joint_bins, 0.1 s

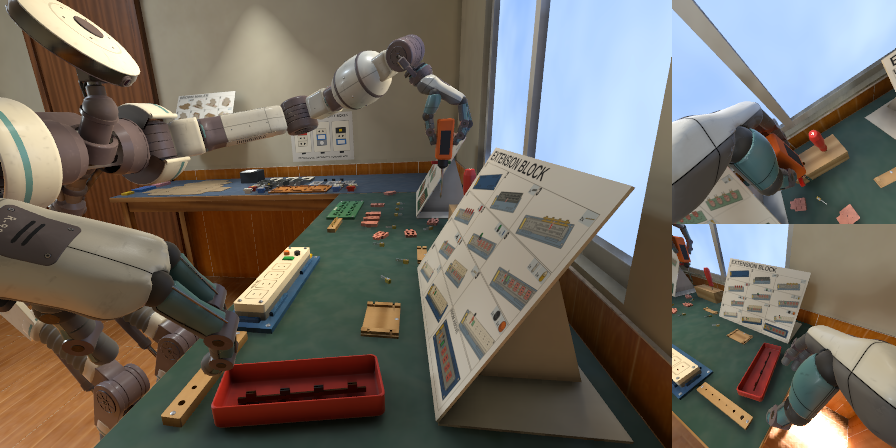R joints -39 102 77 95 120 -56 -2, 732 -437 153, -15 40 -90, 94 33 -1, 80, tips 21 8 153, 30 108 155, 6 108 155. L joints 135 48 -80 73 73 -78 30, 944 383 274, -4 0 -100, -99 -9 4, 36, tips 22 -29 153, 30 -86 155, 6 -85 154. Torso joints 278. Base. Camera 975 -629 329, -32 90 -28, 95 32 -6

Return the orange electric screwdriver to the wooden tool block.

129 128 128 128 128 127 129 171 128 128 128 128 128 128 128 128 128 130 122 126 115 130 132 122 44 128 128 128 128 128 128 128 128 128 126 128 128 128
